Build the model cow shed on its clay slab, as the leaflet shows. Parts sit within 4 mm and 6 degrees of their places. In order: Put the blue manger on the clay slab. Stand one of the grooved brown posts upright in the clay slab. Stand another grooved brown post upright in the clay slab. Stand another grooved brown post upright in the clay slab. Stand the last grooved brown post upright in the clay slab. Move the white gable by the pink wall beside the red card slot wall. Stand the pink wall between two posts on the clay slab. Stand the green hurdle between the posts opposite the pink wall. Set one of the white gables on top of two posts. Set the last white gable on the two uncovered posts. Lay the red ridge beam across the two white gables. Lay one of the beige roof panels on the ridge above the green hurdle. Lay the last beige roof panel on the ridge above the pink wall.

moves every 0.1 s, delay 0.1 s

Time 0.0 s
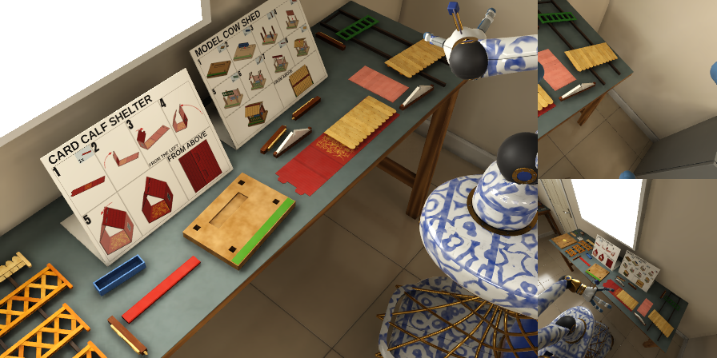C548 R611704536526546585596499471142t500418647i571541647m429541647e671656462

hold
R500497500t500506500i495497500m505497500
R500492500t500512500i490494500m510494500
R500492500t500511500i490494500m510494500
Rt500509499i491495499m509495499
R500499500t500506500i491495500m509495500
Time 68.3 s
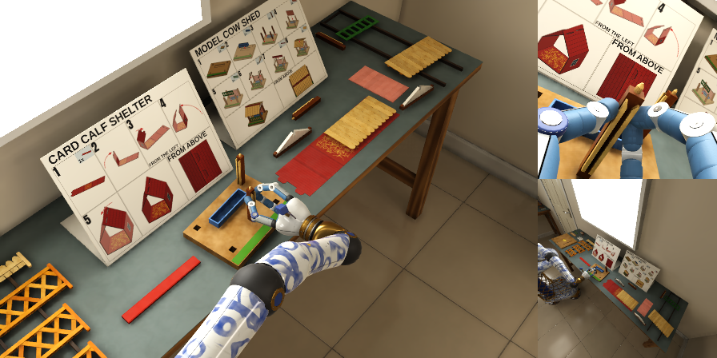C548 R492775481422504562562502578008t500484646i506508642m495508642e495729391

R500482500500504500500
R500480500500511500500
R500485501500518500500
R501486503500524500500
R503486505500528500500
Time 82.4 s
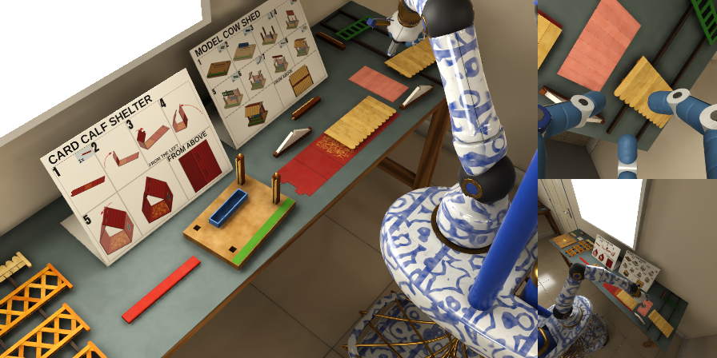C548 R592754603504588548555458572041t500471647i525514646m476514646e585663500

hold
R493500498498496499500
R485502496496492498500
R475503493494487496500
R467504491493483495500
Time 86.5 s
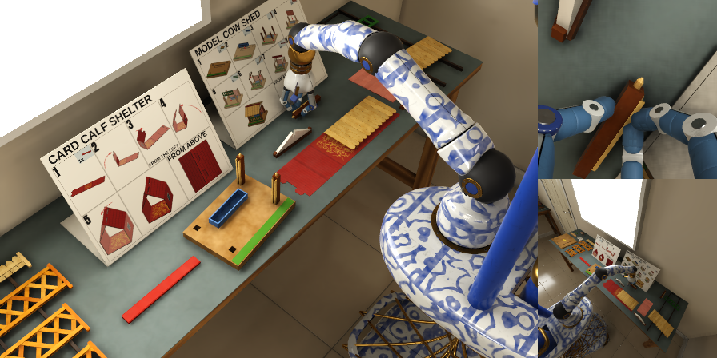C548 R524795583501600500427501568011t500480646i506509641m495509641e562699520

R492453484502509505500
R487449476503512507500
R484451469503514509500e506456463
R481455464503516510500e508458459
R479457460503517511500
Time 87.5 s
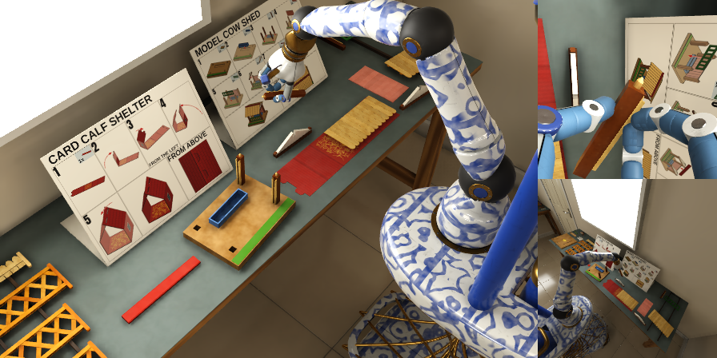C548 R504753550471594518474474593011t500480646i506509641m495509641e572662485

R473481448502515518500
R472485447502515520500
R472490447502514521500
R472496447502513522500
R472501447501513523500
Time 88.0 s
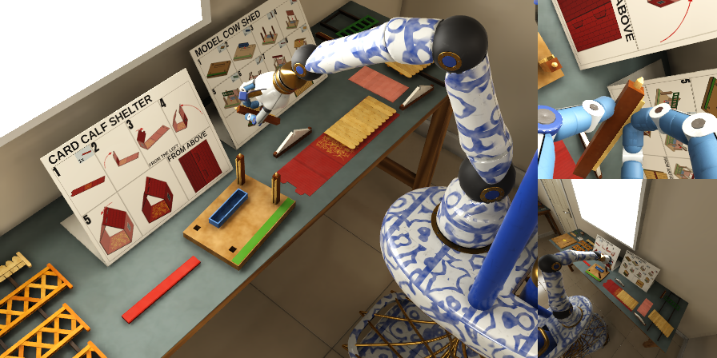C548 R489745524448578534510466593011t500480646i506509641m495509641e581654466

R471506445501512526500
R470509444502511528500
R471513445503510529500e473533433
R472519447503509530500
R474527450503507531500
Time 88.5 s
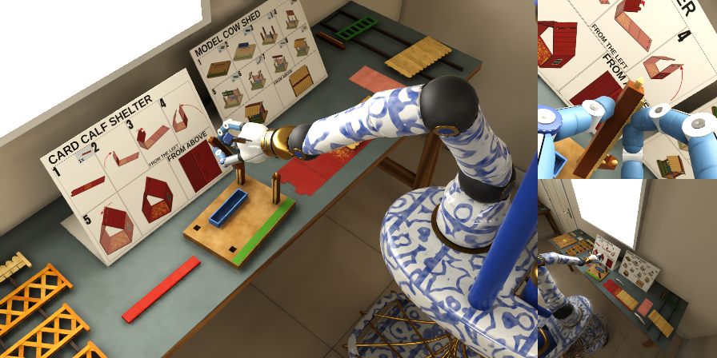C548 R473748497426545550544475587011t500480646i506509641m495509641e572662437

R475533453502506530500e466569441
R479537461501504527500e470574450
R484539469501503523500e475571464
R491535481501502516500e480557480
R495528489501501510500
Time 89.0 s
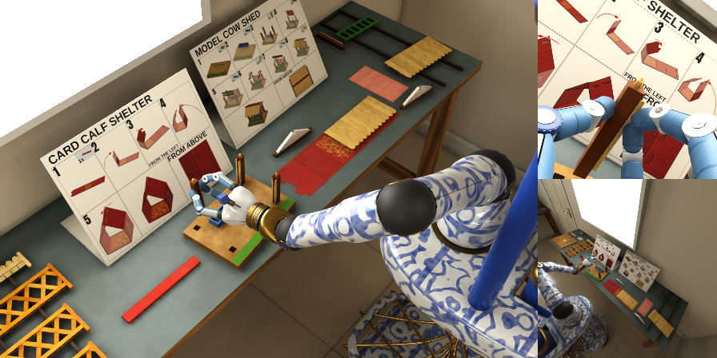C548 R461763477418505558558497582011t500480646i506509641m495509641e557695410

R498517495
hold
hold
hold
hold
R499502501
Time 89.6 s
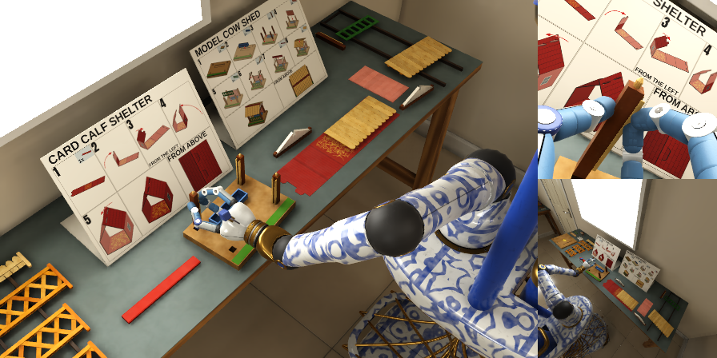C548 R461769475418500558558500582011t500480646i506509641m495509641e553706407

R499504502
R499505502500499500500
R499505502
R499505502500499499500
R499504502
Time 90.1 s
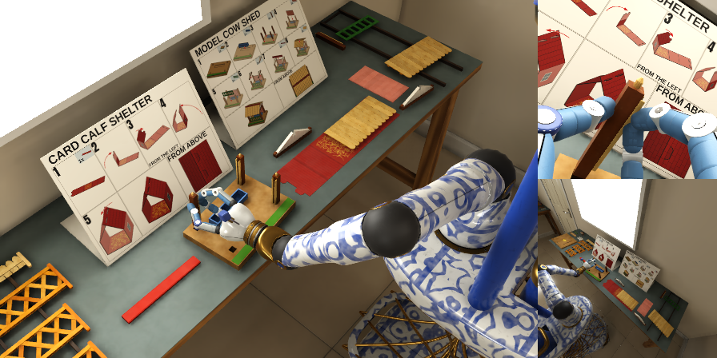C548 R460771476418500557557499582011t500480646i506509641m495509641e552707408

R499504502
R499504502
R499504502500499500500
R499504502
R500505502
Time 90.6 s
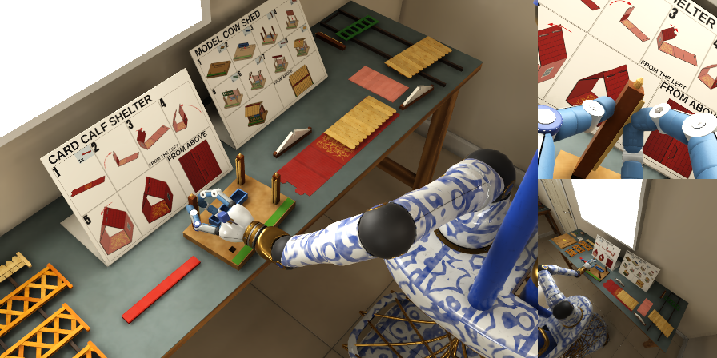C548 R459773477417501556556499583011t500480646i506509641m495509641e551709409

R500506501
R500506500
R500505500
R500505500
R500505500
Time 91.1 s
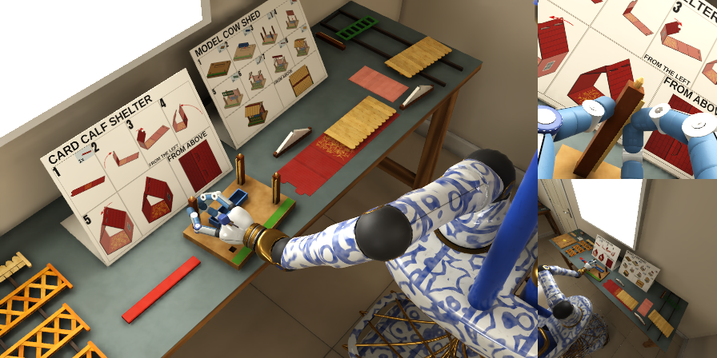C548 R459776478417501556556499583011t500480646i506509641m495509641e550711409

R500505500
R501505500
R501505500
R500504500
hold
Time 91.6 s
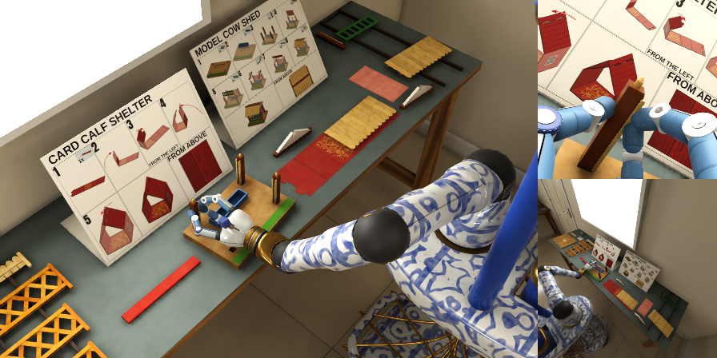C548 R459778477417500556556499583011t500480646i506509641m495509641e549713409

R500500500
hold
R500500501
hold
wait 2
R500500500499500499500t500513494i492492494m508492494
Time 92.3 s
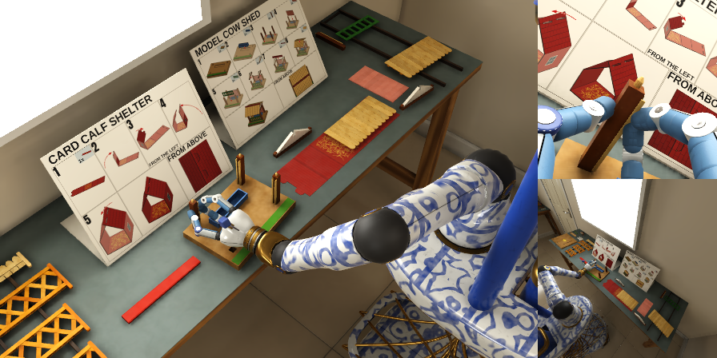C548 R459778477417501556556499583011t500480646i506509641m495509641e549713409

R500500500499500498500t500501500i499499500m501499500
R500499501498500496500t500499500i501500500m499500500
R500499501497500495500t500499500i501501500m499501500
R500499500497500495500t500499499i501501499m498501499
R500499500496500494500t500498500i502501500m498501500
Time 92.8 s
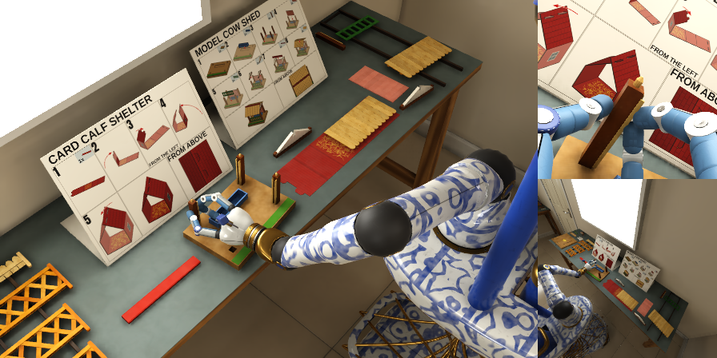C548 R459778478417507556556499583016t500477646i508510642m493510642e549710410

R500498500496500494500t500497499i502501500m498501500
R501497500497500495500
R506496496498500497500t500496500i510503502m490503502
R512494492t500497501i512503504m487503504
R514493491i512503504m488503504
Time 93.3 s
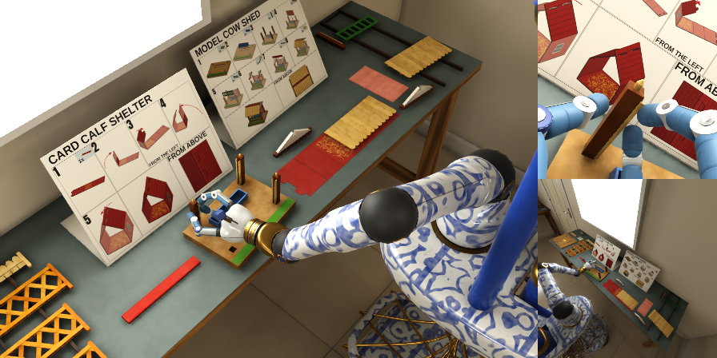C548 R461777476418517555556499583026t500473646i514512643m487512643e551702412

R512494491t500499501i508502503m492502503
R507497495m495501501
R503499498t500499500i503500500
hold
R500499500i501500500
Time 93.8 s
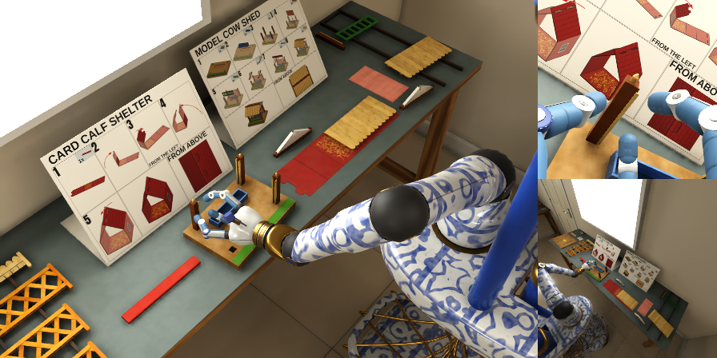C548 R465776473418517555556499583041t500471647i525514646m476515646e555699410

hold
hold
R505490501500500499500e507489499
R511478503499500496500t500503500i498499500m502499500e514474503
R516465511496499491500t500503499i497498499m503498499e521451518
R517458522494498486500t500510497i487493495m512492495e528435535
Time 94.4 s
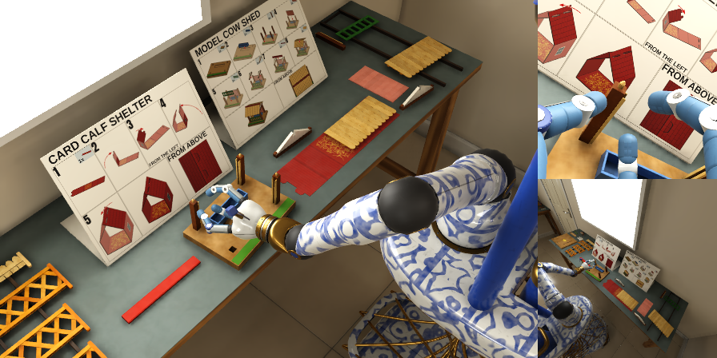C548 R469767475419523554556498583038t500473646i524514646m477514646e560688413

R517456534492498482500t500501500i499500500m500499500
R517458541492498480500t500507498i491495497m509495497
R516463547492497480500t500497502i504502503m496502503
R515467551492497481500t500504499i495497499m505497499
R514472554492497481500t500496502i505503502m495503502
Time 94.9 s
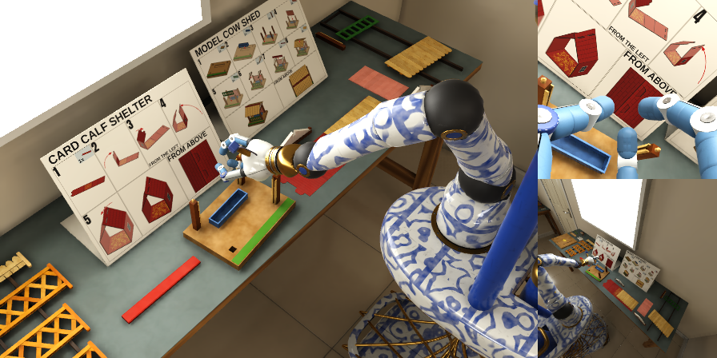C548 R478750493429553546551493586026t500478646i518510645m482510645e574662434

R515477555493497482500
R515482557494497484500
R514487558495497485500
R513492556496498487500
R512497550497498489500
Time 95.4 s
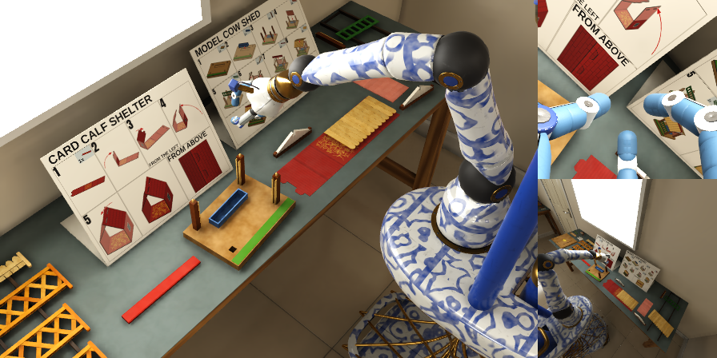C548 R486741522447577535543489590033t500475647i521512646m479512646e579655456

R510500539498498492500
R507501527499498495500
R503501514
R501500505500500499500
R500500500
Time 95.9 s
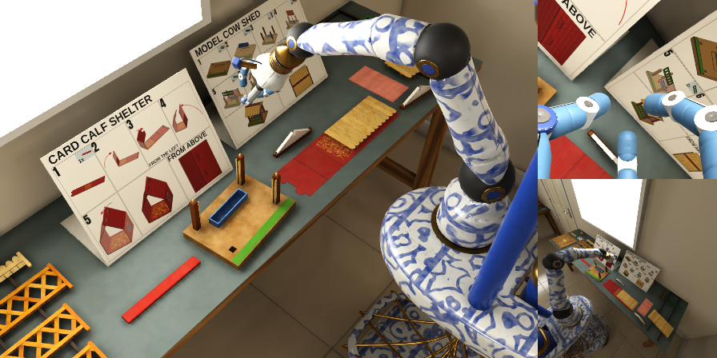C548 R490741537454583531539487591034t500475647i521513646m479512646e574657466

hold
hold
hold
B501498500
B503491500
B505480500
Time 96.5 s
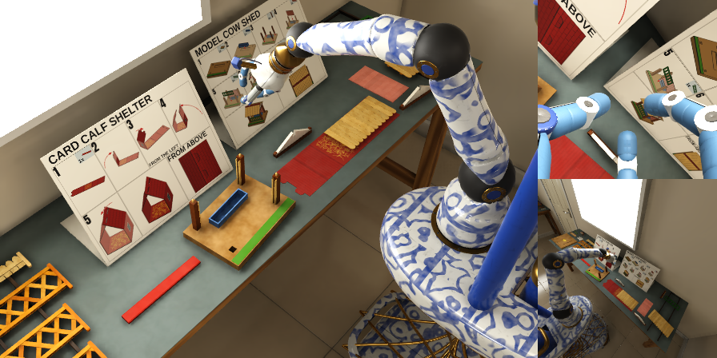C548 R490741537454583532539487591034t500475647i521513646m479512646e574658466

B508469500
B511459500
B514451500
B515444500
B516439500
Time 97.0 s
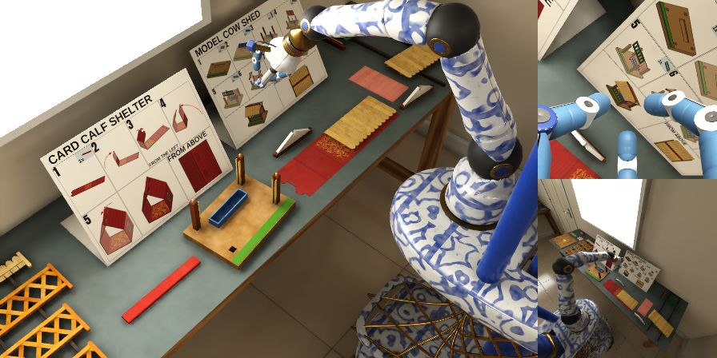C548 R500741556454583532539487591034t500475647i521513646m479512646e582658482

B517435500
B519433499
B519433499
B518435500
B517438500
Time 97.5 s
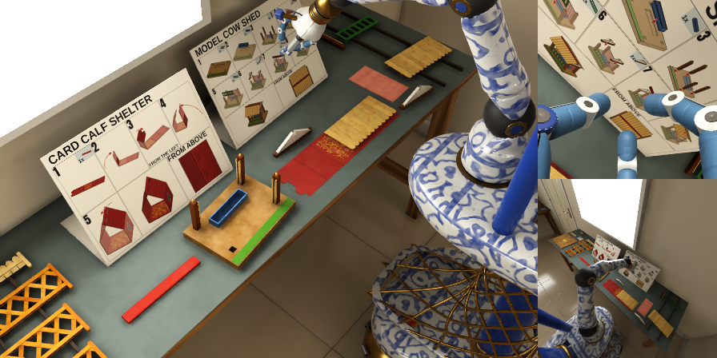C548 R516741588454583532539487591034t500475647i521513646m479512646e598657513

B515443500
B514449500
B511458500
B509467500
B506478500
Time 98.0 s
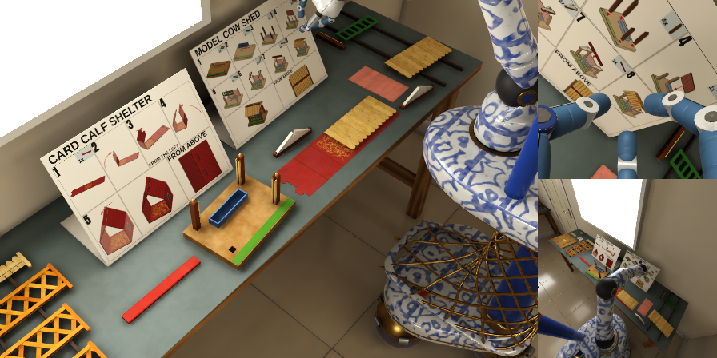C548 R529741612454583531539487591034t500475647i521513646m479512646e612657539

B504488500
R499500499
hold
hold
hold
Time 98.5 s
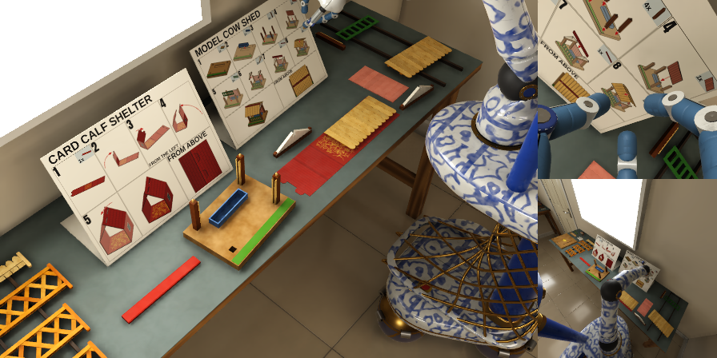C548 R531741616454583532539487591034t500475647i521513646m479512646e615658545

R501500502
R503502511500499498500
R505505523500499497500
R508509538499499495500
R511513548499498494500
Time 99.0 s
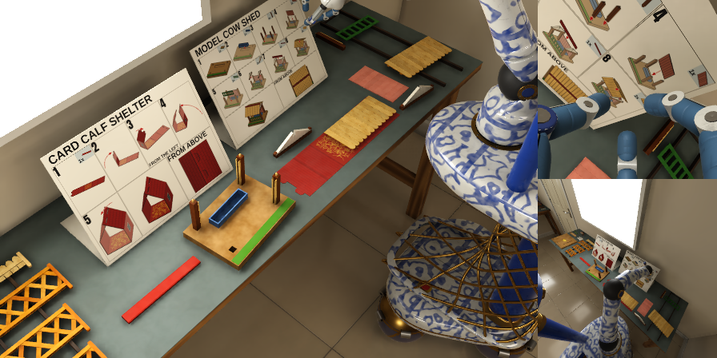C548 R532743622457585531538486591034t500475647i521513646m479512646e613659547

R512518554500497494500
R512523555501497494500
R512527553502497495500
R511531551503497496500
R510535549504497498500
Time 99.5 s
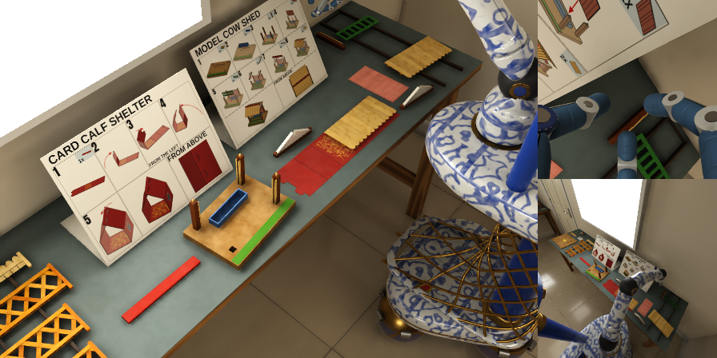C548 R539754650465589529531482593034t500475647i521513646m479512646e604669565

R509538547505497498500
R508541543506498499500
R507544539507498500500
R505545534507498501500
R503543529507498501500
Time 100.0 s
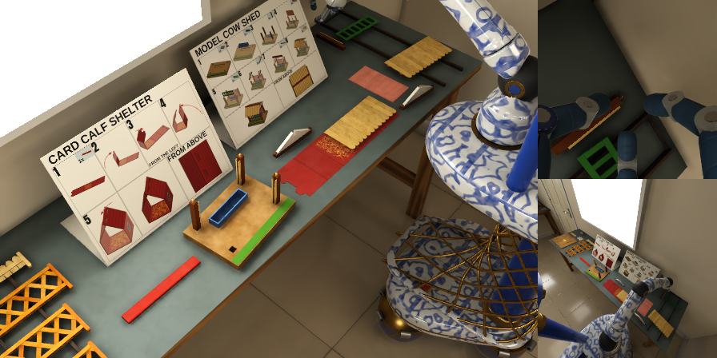C548 R544776672466587535526473593034t500475647i521513646m479512646e599684584

R501536520505499501500
R499525511504499501500
R498513505
hold
hold
